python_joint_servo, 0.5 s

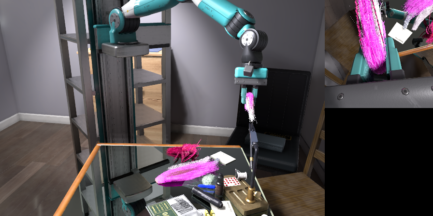R joints -18 65 63 15 45 52, 830 36 271, 14 -15 -98, -71 -71 0, 19. Torso joints 857. Camera 1363 -652 547, -78 52 -34, 55 83 -1
arm.servo_j([-0.310, 1.141, 1.105, 0.262, 0.785, 0.901])
arm.gripper.move(0.019)
torso.move(0.857)

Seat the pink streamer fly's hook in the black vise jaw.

arm.servo_j([-0.330, 1.165, 1.058, 0.270, 0.809, 0.911])
arm.gripper.move(0.000)
